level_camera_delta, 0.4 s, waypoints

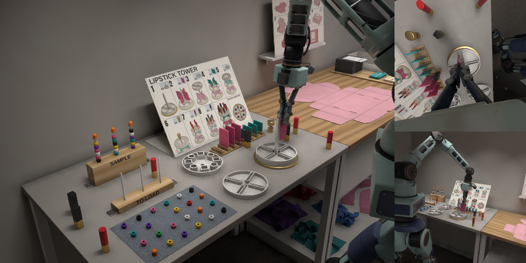R 286 532 1201, -7 100 -6, 68 0 -73, 3. Base. Camera 1408, -1 43 90, 100 3 0

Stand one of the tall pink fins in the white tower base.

R503519495500501500497
